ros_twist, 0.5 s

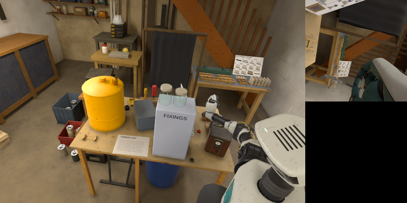R 244 -902 251, -55 -73 -40, 76 -64 13, 0, tips 18 38 106, 20 51 108, 6 45 63, -10 43 56, -22 42 51. Base. Camera 179 383 1038, 38 -72 -57, -87 -50 5

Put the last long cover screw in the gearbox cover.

twist: {linear: {x: 0.003, y: 0.001, z: 0.000}, angular: {x: 0.00, y: 0.00, z: 0.00}}
gripper: {position: 0.000}
thumb: {thumb_x: 0.000, thumb_y: 0.000, thumb_z: 0.000}
index: {index_x: 0.000, index_y: 0.000, index_z: 0.000}
middle: {middle_x: 0.000, middle_y: 0.000, middle_z: 0.000}
ring: {ring_x: 0.000, ring_y: 0.000, ring_z: 0.000}
little: {little_x: 0.000, little_y: 0.000, little_z: 0.000}
cmd_vel: {linear: {x: 0.172, y: 0.113}, angular: {z: -0.213}}
